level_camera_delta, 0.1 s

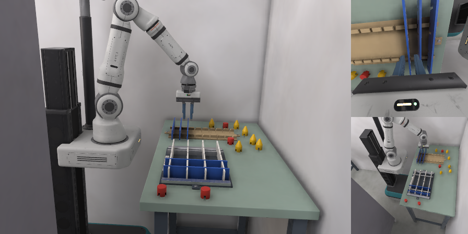R 67 375 1356, 1 100 0, -100 1 5, 22. Camera 458, 1 27 96, 100 -2 0

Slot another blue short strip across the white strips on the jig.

R500503497500500500500
